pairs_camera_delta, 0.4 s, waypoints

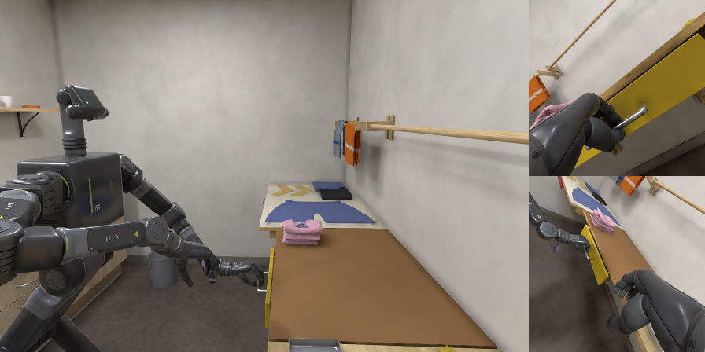R -185 287 897, 14 95 29, 73 -30 62, 43, tips 15 18 125, 21 76 125, 3 75 126, -13 76 122, -27 78 110. L -16 445 1315, 71 70 8, -70 69 18, 0, tips 16 -37 123, 20 -50 124, 5 -50 123, -12 -53 121, -28 -53 109. Base. Camera 1390, -1 -98 -18

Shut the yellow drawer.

R: position x=-1 y=+0 z=+0 rotation rx=-0.5 ry=+0.0 rz=+0.1 grip=-1 thumb thumb_x=+0 thumb_y=+0 thumb_z=+0 index index_x=+0 index_y=-1 index_z=+0 middle middle_x=+0 middle_y=-1 middle_z=+0 ring ring_x=+0 ring_y=-1 ring_z=+0 little little_x=+0 little_y=+0 little_z=+0 | L: position x=+8 y=-2 z=+0 rotation rx=-0.2 ry=-0.2 rz=-0.2 thumb thumb_x=+1 thumb_y=-16 thumb_z=-6 index index_x=+0 index_y=+5 index_z=-2 middle middle_x=+0 middle_y=+0 middle_z=+0 ring ring_x=+0 ring_y=+0 ring_z=+0 little little_x=+1 little_y=+1 little_z=+0 | base forward=+0 left=+0 turn_left=+0.0
